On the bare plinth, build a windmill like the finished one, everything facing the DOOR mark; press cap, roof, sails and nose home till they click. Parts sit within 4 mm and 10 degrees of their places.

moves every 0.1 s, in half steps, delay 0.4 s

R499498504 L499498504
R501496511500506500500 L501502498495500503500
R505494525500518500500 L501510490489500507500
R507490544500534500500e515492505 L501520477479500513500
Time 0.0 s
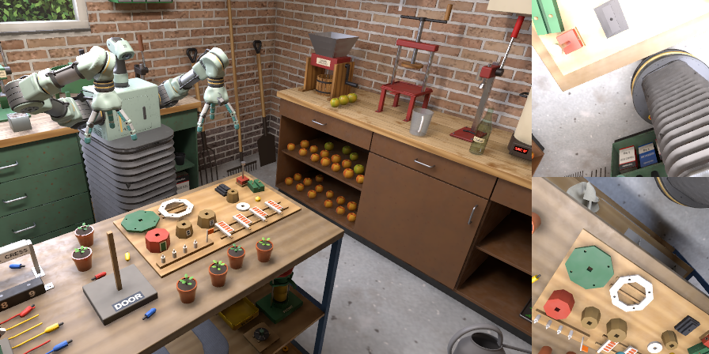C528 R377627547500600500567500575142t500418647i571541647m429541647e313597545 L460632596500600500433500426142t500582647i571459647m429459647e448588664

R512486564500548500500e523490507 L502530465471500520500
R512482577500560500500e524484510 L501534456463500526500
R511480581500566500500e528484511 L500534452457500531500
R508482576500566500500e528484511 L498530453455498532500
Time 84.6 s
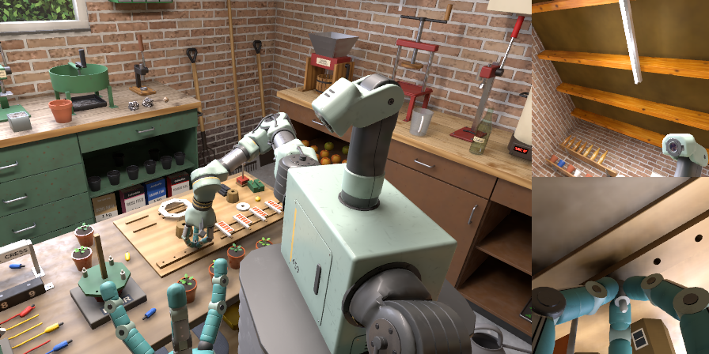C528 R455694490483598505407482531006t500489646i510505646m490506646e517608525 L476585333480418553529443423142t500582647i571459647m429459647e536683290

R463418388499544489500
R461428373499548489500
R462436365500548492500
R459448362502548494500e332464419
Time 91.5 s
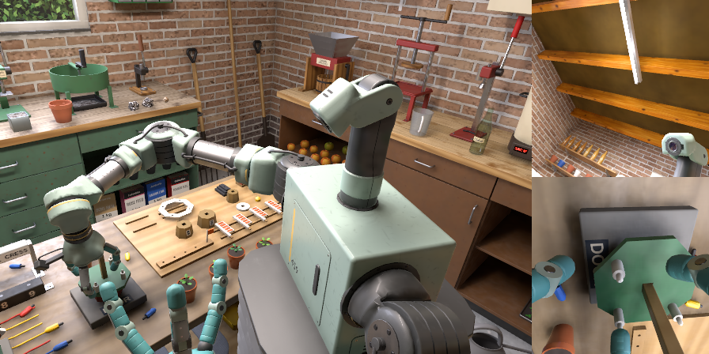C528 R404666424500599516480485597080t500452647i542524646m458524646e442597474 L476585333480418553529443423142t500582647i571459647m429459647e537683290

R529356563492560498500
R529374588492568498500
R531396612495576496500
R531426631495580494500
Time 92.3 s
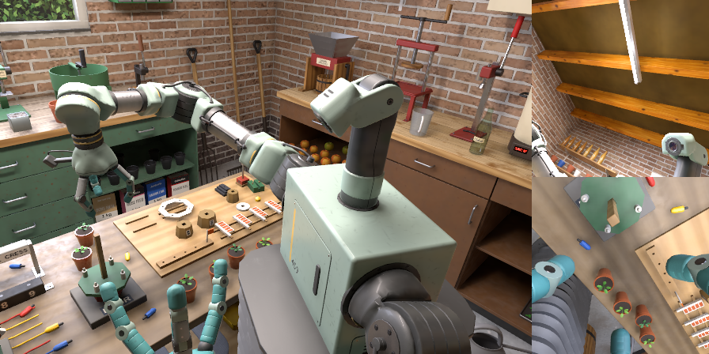C528 R413621445507600505545492589080t500452647i542524646m458524646e458577491 L476585333480418553529443423142t500582647i571459647m429459647e537683290

R538554643502576488500
R539566638502574488500
R541574632504572489500
R545584625504570487500
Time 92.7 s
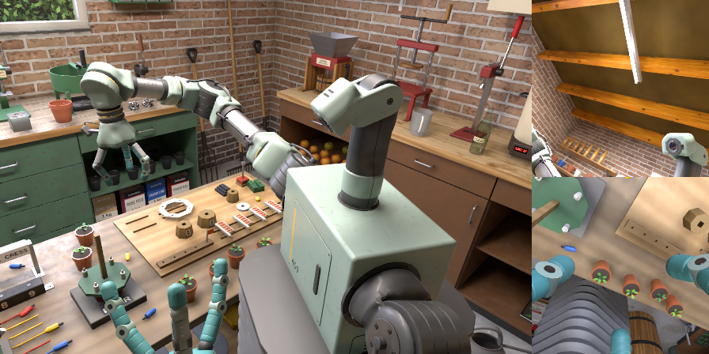C528 R419622471514599498581490558080t500452647i542524646m458524646e470582505 L476585333480418553529443423142t500582647i571459647m429459647e537683290

R547590619504568487500
R551598614505568485500
R555602607503568484500
R559606600503566484500
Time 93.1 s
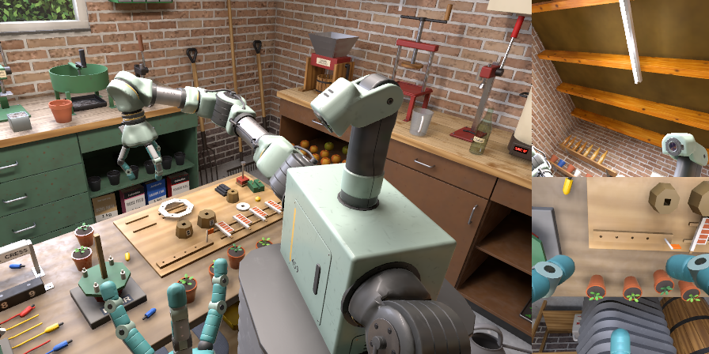C528 R426635494519598491597483518080t500452647i542524646m458524646e482592514 L476585333480418553529443423142t500582647i571459647m429459647e537683290

R563610595505566485500
R565610587505564485500
R568610579505562485500
R566602566502558486500
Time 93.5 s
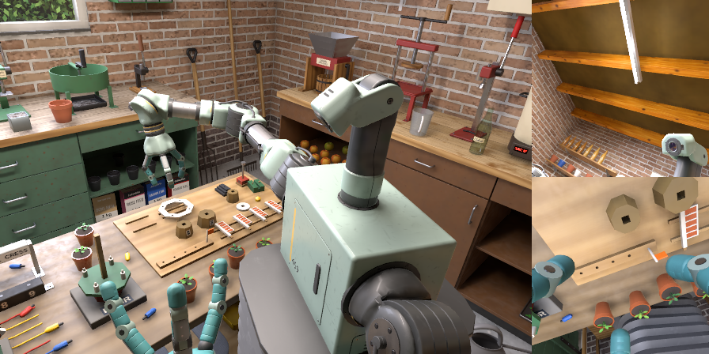C528 R435652513523596484594473479080t500452647i542524646m458524646e491601519 L476585333480418553529443423142t500582647i571459647m429459647e537683290

R561590554504550487500
R548570540503540490500
R538550526502528492500
R524530516501518496500
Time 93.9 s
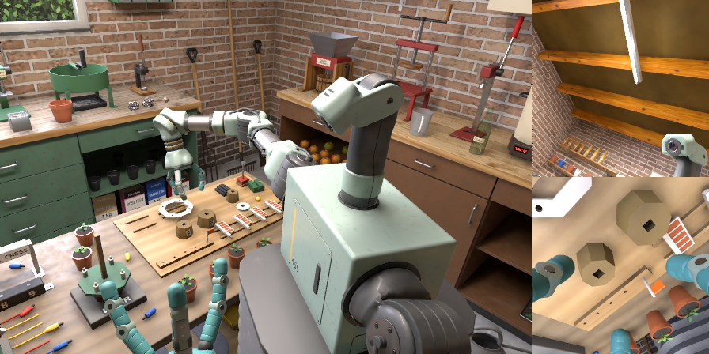C528 R446672527525594476577466446080t500452647i542524646m458524646e498606522 L476585333480418553529443423142t500582647i571459647m429459647e537683290

hold
hold
hold
hold
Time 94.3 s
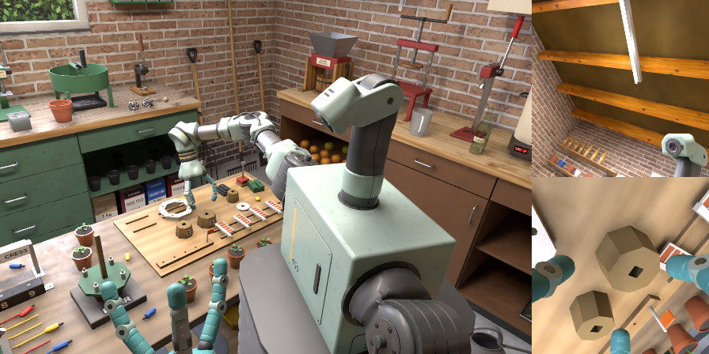C528 R452682532525593472564462433080t500452647i542524646m458524646e500607522 L476585333480418553529443423142t500582647i571459647m429459647e537683290

hold
hold
R503496497
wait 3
Rt500510500
R503496497t500506502
Rt500506502
Rt500507501
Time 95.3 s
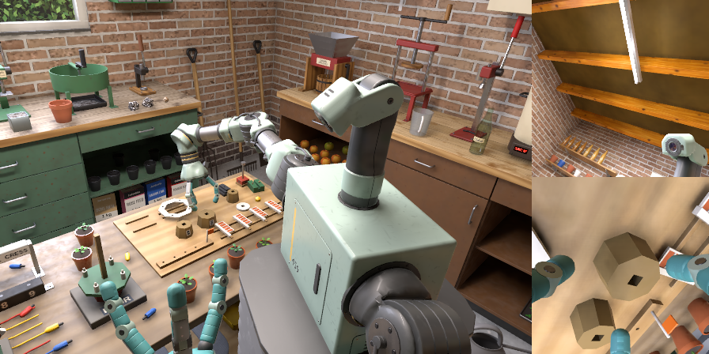C528 R453683532525593472562462431080t500452647i542524646m458524646e500607522 L476585333480418553529443423142t500582647i571459647m429459647e537683290

Rt500509500
Rt500510500
Rt500509500
Rt500510499
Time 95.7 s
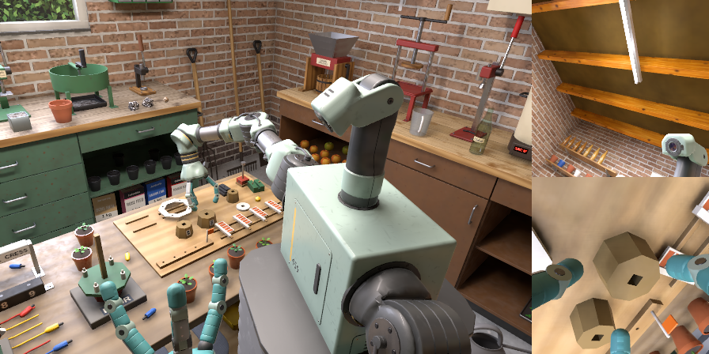C528 R453683532525593472562462431074t500461648i542524646m458524646e500607522 L476585333480418553529443423142t500582647i571459647m429459647e537683290

Rt500510498
Rt500509498
Rt500506499
hold
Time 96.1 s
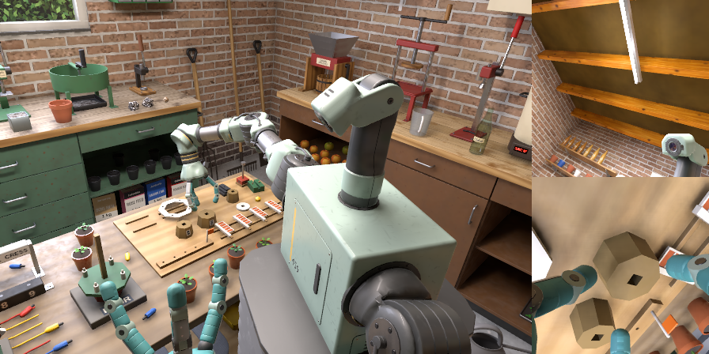C528 R453683532525593472562462431066t500473648i542524646m458524646e500607522 L476585333480418553529443423142t500582647i571459647m429459647e537683290

hold
R503510497
R505526497
R507542498
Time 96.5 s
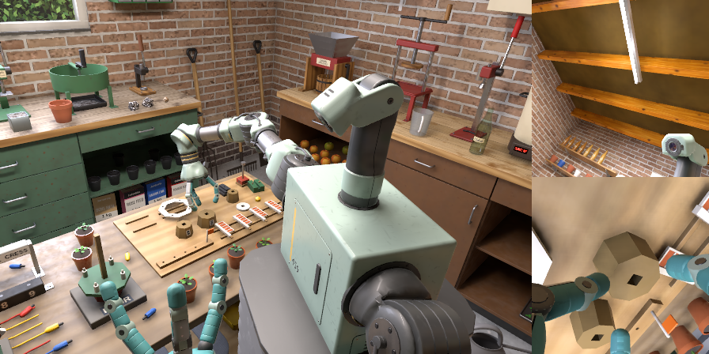C528 R453683532525593472562462431060t500483646i542524646m458524646e500607522 L476585333480418553529443423142t500582647i571459647m429459647e537683290

R507546498
R507538496
R507528492
R506514494
hold
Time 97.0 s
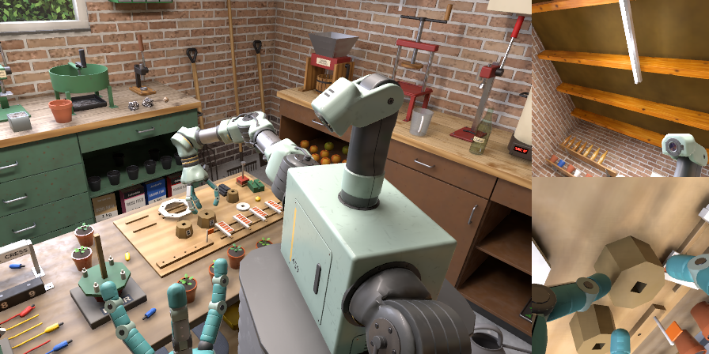C528 R453687532525593472562462431060t500483646i542524646m458524646e499607522 L476585333480418553529443423142t500582647i571459647m429459647e537683290

hold
hold
Ri491495500m509495500
Ri489494500m511494500
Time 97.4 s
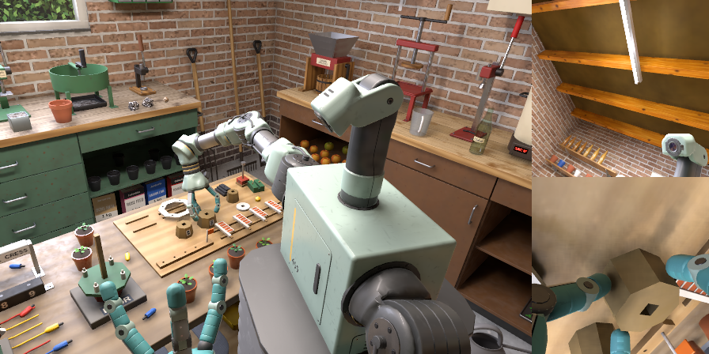C528 R454694531525593472562462431060t500483646i542524646m458524646e497607521 L476585333480418553529443423142t500582647i571459647m429459647e537683290

Ri489494500m511494500
Ri489494500m511494500
Ri489495500m511494500
Ri487495499m512494499
Ri487496499
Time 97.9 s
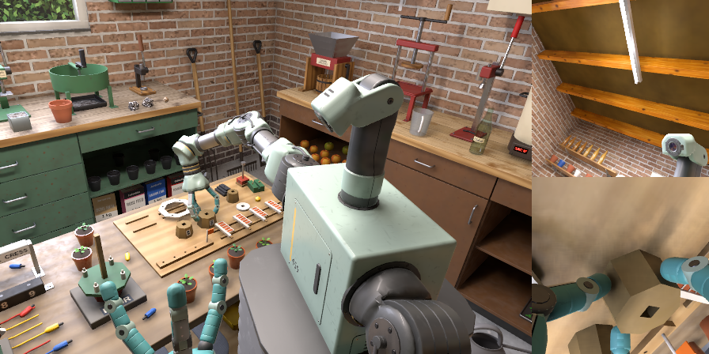C528 R454694531525593472562462431050t500483646i536520647m465520647e497607521 L476585333480418553529443423142t500582647i571459647m429459647e537683290

Rm512496498
hold
Rt500501501
R504500499
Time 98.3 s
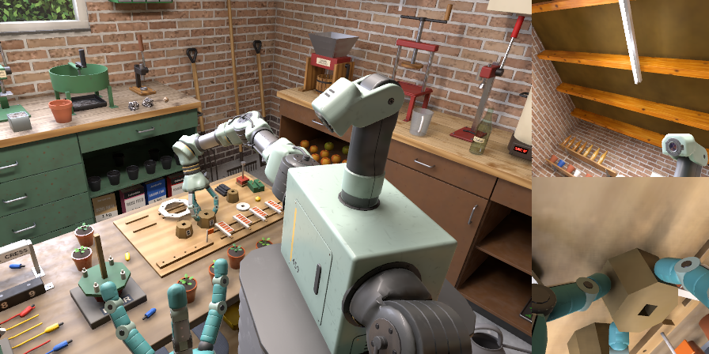C528 R454693531525593472562462431048t500482647i535518649m466518648e496607521 L476585333480418553529443423142t500582647i571459647m429459647e537683290

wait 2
R501482496t500500499
R497460489t500500498
R487436469t500501497
R474418448t500502497m512498498
R460402425i488498498
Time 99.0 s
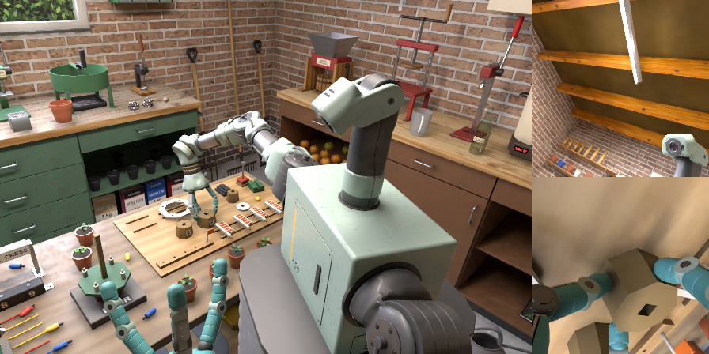C528 R454693531525593472562462431048t500482648i535518649m466518648e497607521 L476585333480418553529443423142t500582647i571459647m429459647e537683290

R452394412t500502500
R445392406
R444396403
R441398400
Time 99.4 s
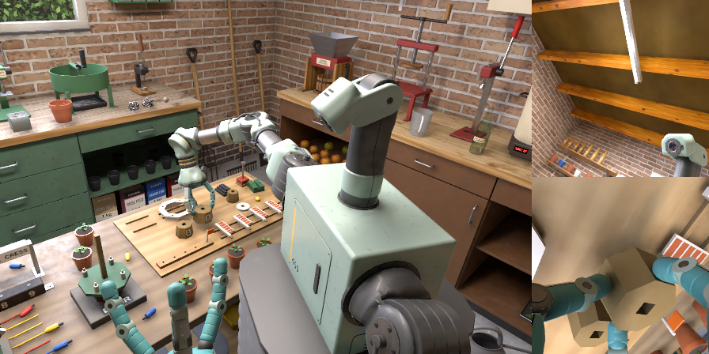C528 R451683526525593472562463431047t500483645i535517649m465517648e501607522 L476585334480418553529443423142t500582647i571459647m429459647e537683290

R441402398
R440406396500498500500
R437412393
R434418388
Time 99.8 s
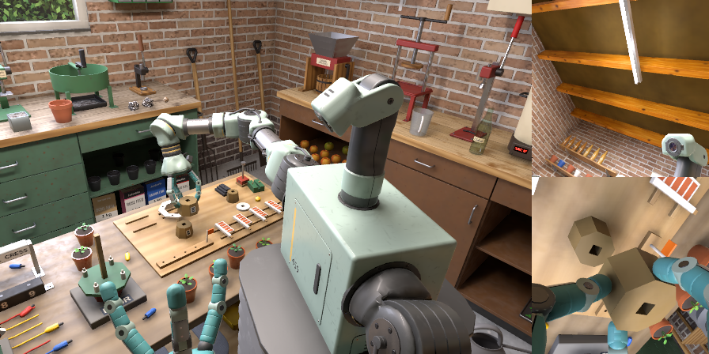C528 R440664508525593473562463431047t500483645i535517649m465517648e495604521 L476585333480418553529443423142t500582647i571459647m429459647e537683290

R433424385
R432432381
R431442378
R429454376
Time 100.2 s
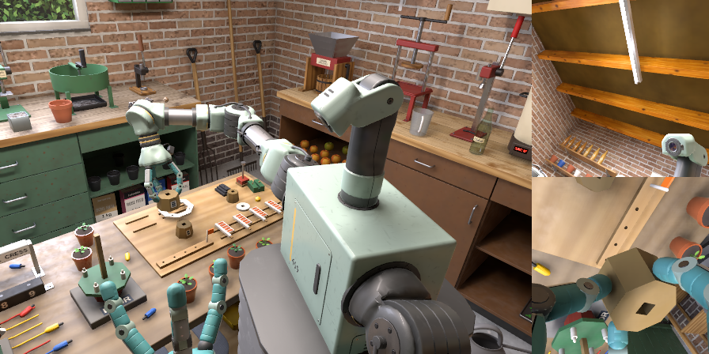C528 R428649490525593473563463431047t500483645i535517649m465517648e483598516 L476585333480418553529443423142t500582647i571459647m429459647e537683290

R430464374
R432476374
R435488378
R445496393499498502500
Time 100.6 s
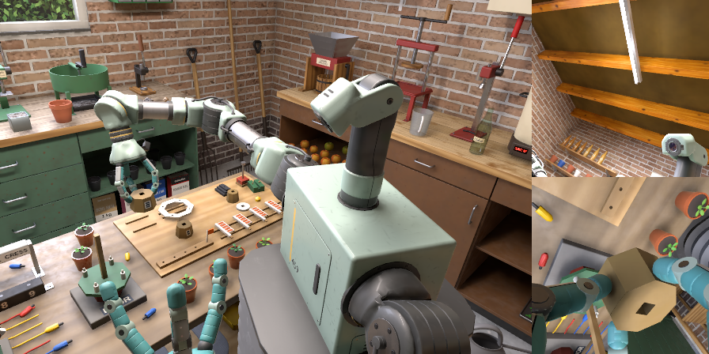C528 R416639470526593473562463431047t500483645i535517649m465517648e468592505 L476585333480418553529443423142t500582647i571459647m429459647e537683290

R456504411
R473510439
R486516464
R495512484
